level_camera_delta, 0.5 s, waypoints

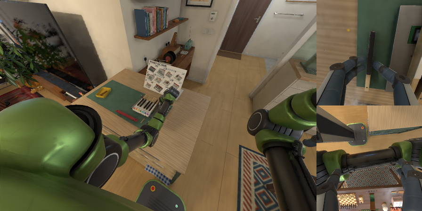R 297 216 21, 0 100 0, 50 0 87, 126, tips 0 -75 146, 12 74 147, -12 74 147. L 54 732 603, 5 100 -3, -85 6 53, 15, tips 0 17 145, 12 -16 147, -12 -16 147. Base. Head 30 48. Camera 1663, 0 75 67, 100 0 0

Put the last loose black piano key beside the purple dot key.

R500500500 L500500500500500500485t500494500i500506500m500506500 B500500500
